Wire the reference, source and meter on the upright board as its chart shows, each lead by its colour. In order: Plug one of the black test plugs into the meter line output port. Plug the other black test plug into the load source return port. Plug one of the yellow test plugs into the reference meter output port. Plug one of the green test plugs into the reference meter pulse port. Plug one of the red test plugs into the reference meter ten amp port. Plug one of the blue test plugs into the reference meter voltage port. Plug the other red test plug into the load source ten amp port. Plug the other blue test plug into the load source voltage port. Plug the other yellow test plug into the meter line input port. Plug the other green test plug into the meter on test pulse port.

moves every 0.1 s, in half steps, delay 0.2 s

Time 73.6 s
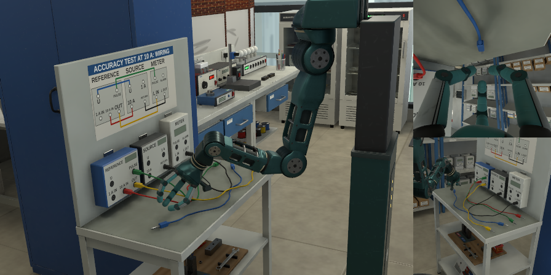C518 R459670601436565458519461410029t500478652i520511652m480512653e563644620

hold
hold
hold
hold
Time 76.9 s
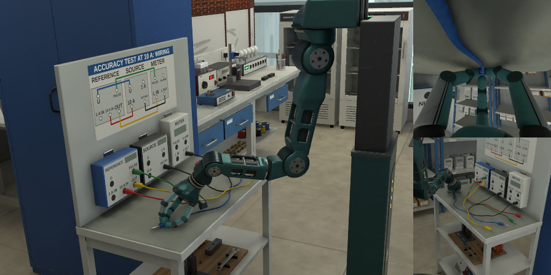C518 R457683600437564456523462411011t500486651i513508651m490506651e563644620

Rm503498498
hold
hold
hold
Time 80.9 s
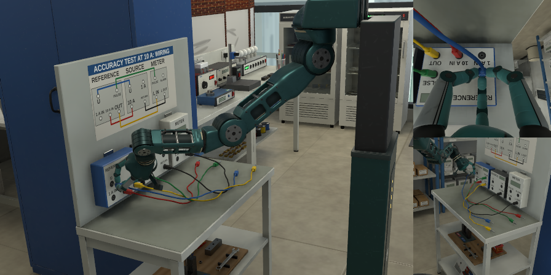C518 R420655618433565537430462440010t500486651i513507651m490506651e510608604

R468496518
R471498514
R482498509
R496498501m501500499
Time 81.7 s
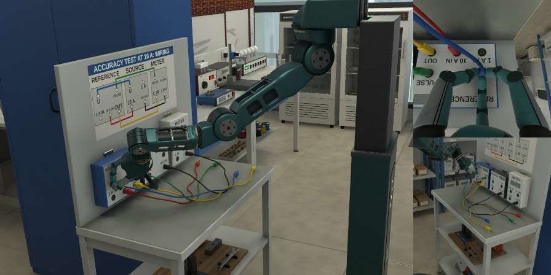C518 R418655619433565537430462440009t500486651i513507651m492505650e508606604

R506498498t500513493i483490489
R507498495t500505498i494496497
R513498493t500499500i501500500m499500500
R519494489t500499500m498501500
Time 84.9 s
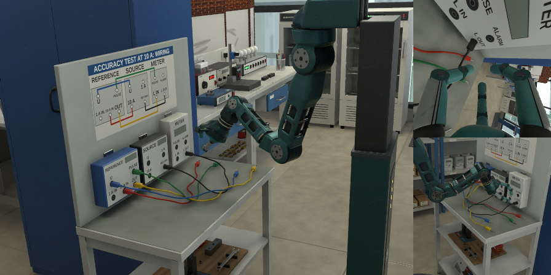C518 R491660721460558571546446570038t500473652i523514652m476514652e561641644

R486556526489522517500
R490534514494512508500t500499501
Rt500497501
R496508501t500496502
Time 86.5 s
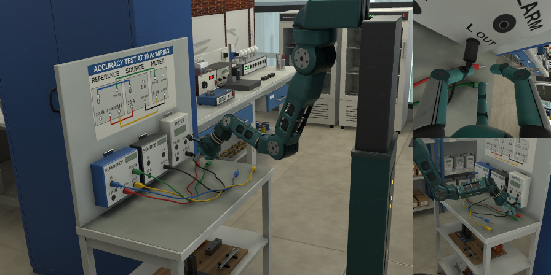C518 R485675730465561571566462565037t500474652i523514652m476514652e557639649

R480524509t500494502
R489522504
R492528501
Rm497502502
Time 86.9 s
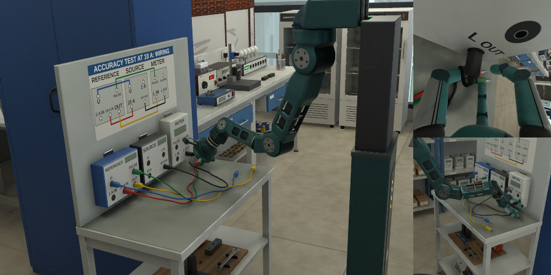C518 R482678733466560573567461564036t500472653i523514652m478512651e555637651

R489524500m495503503
Rt500496501m493504504
R489524498m492504504
R489522498m491505505
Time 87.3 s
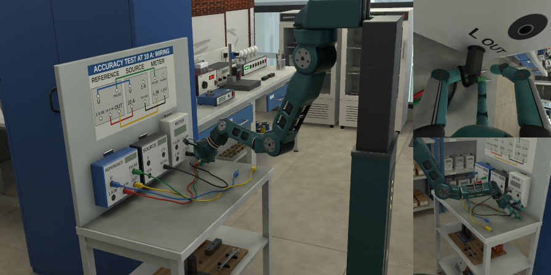C518 R482679733466559573567461563035t500472653i523514652m480511650e555637651

R491514499m491505505
R493502498t500496500m490506505
R504492492t500497500m490506504
R517482488m490506503
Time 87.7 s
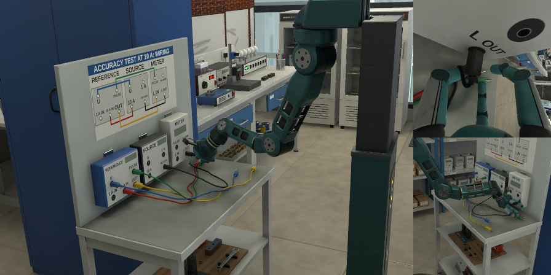C518 R482678732466560573566461564038t500471653i523514652m478513652e555638651

R524476485t500499500
R526472482t500501500m501499499
R516478486t500503500m506497498
R506488494500500500500t500504499m506496497
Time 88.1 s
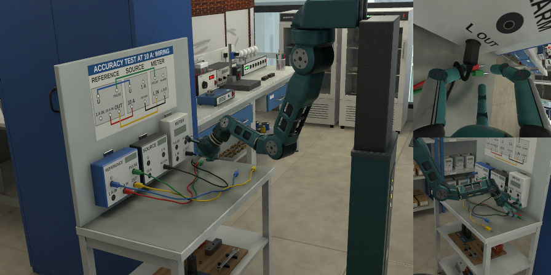C518 R487674730467560573566460563047t500467654i523514652m469518655e558640647

Rt500505498
Rt500506498m502499499
Rt500503498i503502500m499501500
R493496505501490504500t500499499i505503500m496502500
R486500514501480504500t500498499
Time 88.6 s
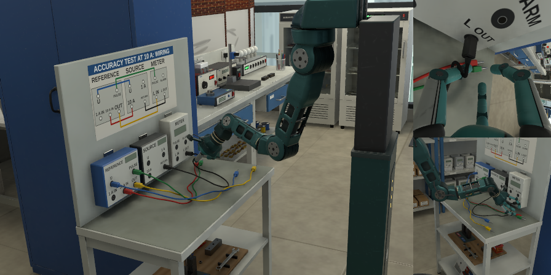C518 R487674730467560573566459563040t500470653i524514652m475514652e559640647

R479506524504470505500t500498499
R473512531504462505500
R477512530504466505500
R481512524503472503500
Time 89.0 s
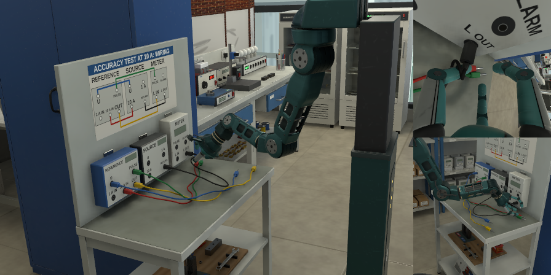C518 R483674733454557568555459572048t500468652i528516653m472516652e557637654

R488516515501484502500
R494520506t500499501
R497526503
R498528501
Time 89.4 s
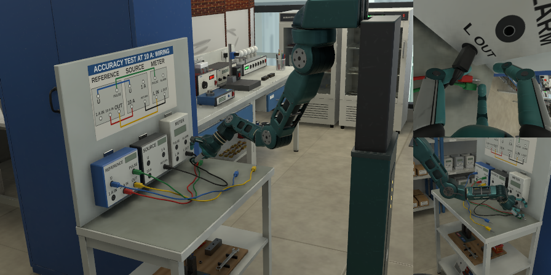C518 R480677737441554560543459580048t500468651i528516653m472516652e555633661

R500522500t500500501
hold
hold
Rt500499501
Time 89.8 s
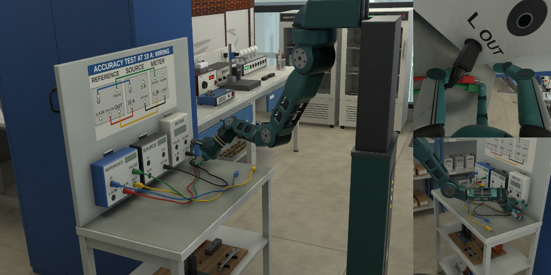C518 R479679738440553560543458580047t500468652i528516653m474515651e555633662

Rm497502502
hold
R499504496
R502494493m496502501
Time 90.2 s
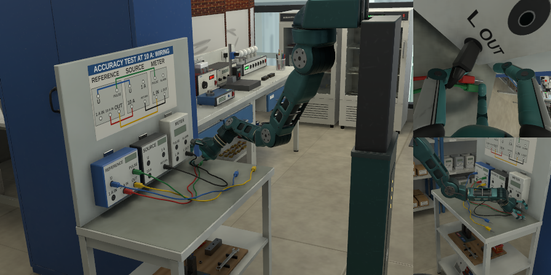C518 R479679738441553560543458580048t500467653i528516653m473515652e555633662

R511484490m497502501
R523476486m499501500
R530472483t500501499m501499499
R530474483m502499499
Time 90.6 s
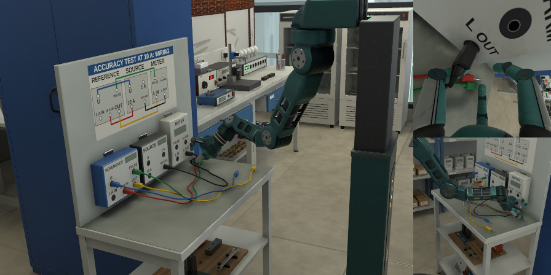C518 R482675736441555560543459580051t500466653i528516653m470517653e557635659

R518482490
R506494494500498500500
R501498497
hold
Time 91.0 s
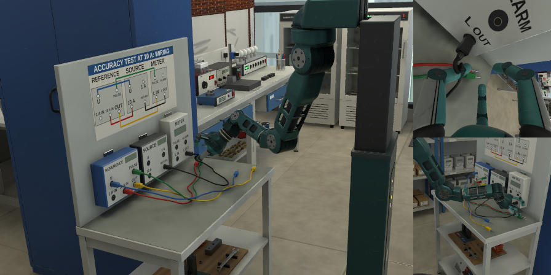C518 R486672734441554560543458580049t500468652i528516653m471517653e559637656

R501496497t500497500i502501500m499501500
R514492491t500496500m498501500
R526488484t500495500i502501500
R533484480
R534484482
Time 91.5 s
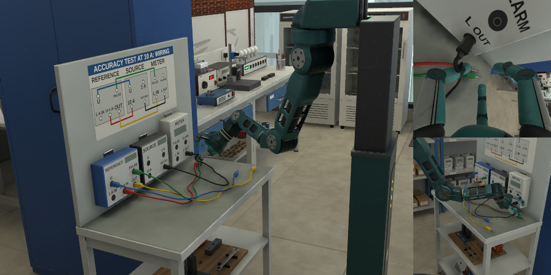C518 R487671733441554560543458580053t500465653i530517653m470517653e561638654

R531486485497502499500t500501500
R526482491496506499500
R518482496489518498500
R510480503478530497500
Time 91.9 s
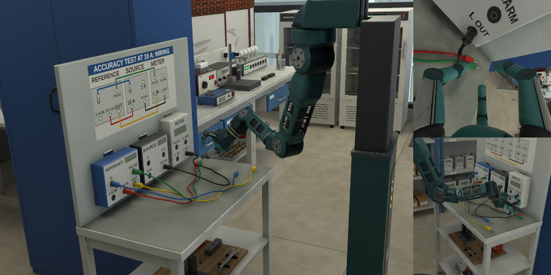C518 R495668729442555560543459580055t500463652i530518653m470518653e565640650

R503476508469542496500
R498474513464550496500
R496484518463552496500
R495494523463552498500
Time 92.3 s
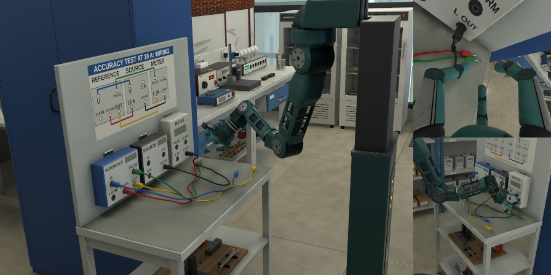C518 R497663730459568561563472573054t500464652i531518653m469518653e561638653

R495502521464554500500
R495508521464554500500
R495514521465554502500
R493520522465554504500
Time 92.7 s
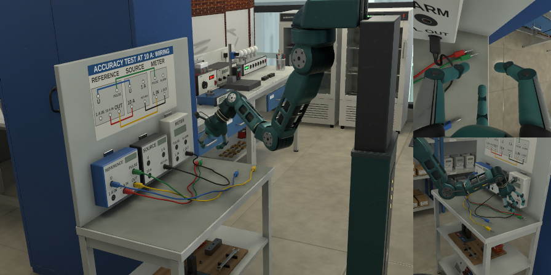C518 R497663735483584551587488547054t500464652i531518653m469518653e554632662

R493524524468554505500
R492524524468554505500
R492526524467556508500
R493528522469556509500
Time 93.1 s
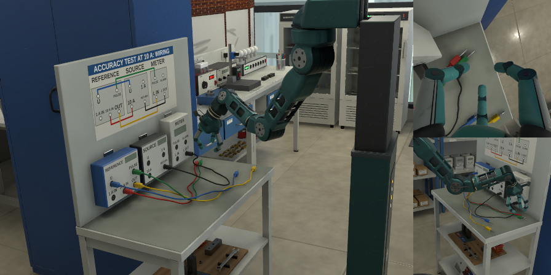C518 R496668739498595531600499510054t500464652i531518653m469518653e548625670

R491526516474550509500
R489524512478542510500
R490518508482532510500
R493512505489522506500
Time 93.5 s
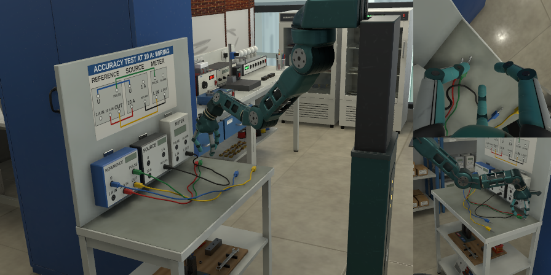C518 R494674743500600509595502470054t500464652i531518653m469518653e545617677

R496506501495512504500
hold
hold
R496516501
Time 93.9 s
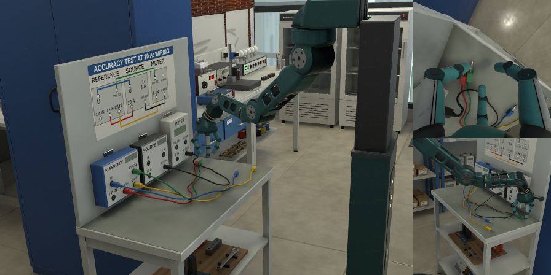C518 R492676744496600501590504456054t500464652i531518653m469518653e544615679

R491532503
R492532503
R498524501
R502516495
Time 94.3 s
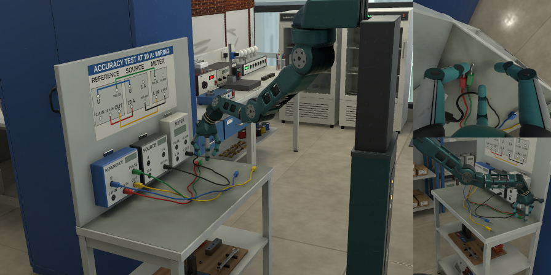C518 R491680744496600501590504456054t500464652i531518653m469518653e543613680

R504510488
R509506484
R512504481
R517504481
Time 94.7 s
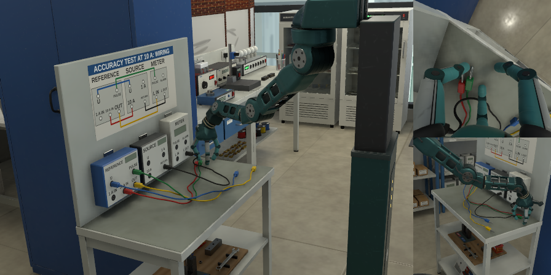C518 R492683743496600502590504456054t500464652i530517652m470517652e544616678

R521504480i501501500m499501500
R521504480
R521504482
R515504488
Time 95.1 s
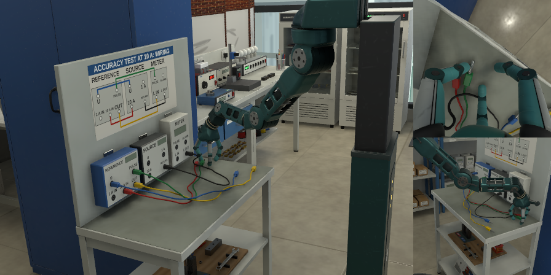C518 R495683739496600502590504456054t500464652i530517652m470517652e548622673

Rm498501501
Ri501501501
hold
R500504500t500503500i499499501m501499501
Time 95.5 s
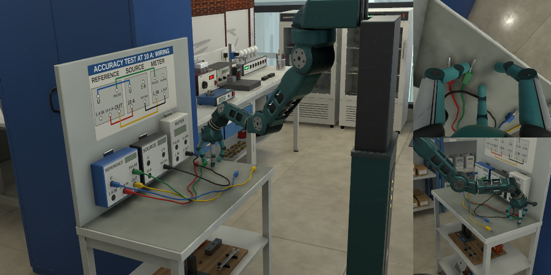C518 R497683737496600502590504456054t500464652i531518652m470517652e549624672

R490502501499496498500t500508500i494496500m507496500
R480502503499494498500t500512500i490494500m510494500
R478502499500492500500t500512500i489494500m511494500
R485500493500492500500t500512500i489494500m510494500
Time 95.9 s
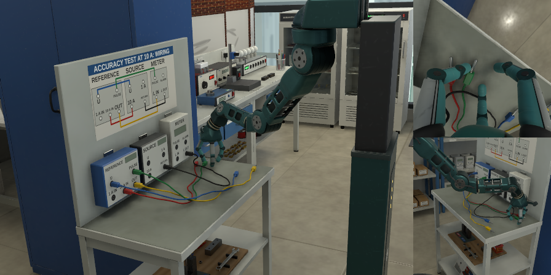C518 R495683737497600501591503458042t500471653i526515653m474515653e547622673

R489500487500492500500t500502499i497498498m503498498
R489500487500492500500t500508495i488493493m512493493
R490500489t500515489i479488484m522487484
R489500493t500521487i474485480m526485480
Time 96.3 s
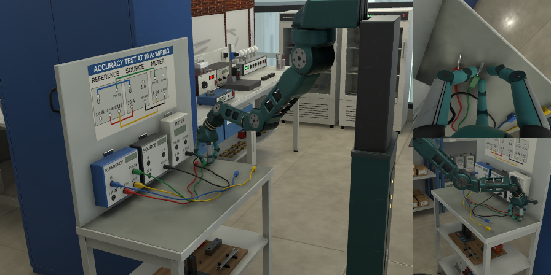C518 R492683735497600501593503464022t500480651i516509650m484509650e546622673

R492500496t500512493i488493491m515492490
R494498500t500511496i498499501m510494495
R497500499t500504500i500500502m508495497
R501502497t500501501i502501504m505497499
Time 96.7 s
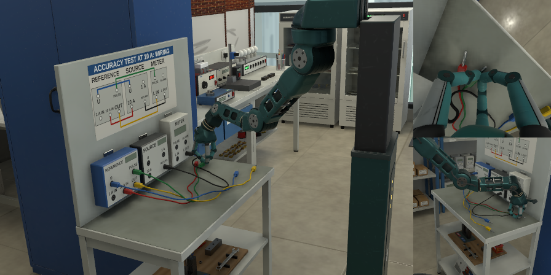C518 R490683735497600501593503464000t500489646i503502642m492505646e545621673

Rt500488506i512507510m492505506
Rt500496503i507504506m498501502
R500504500t500507497i493496496m511494494
Rt500511495i489494493m512493493
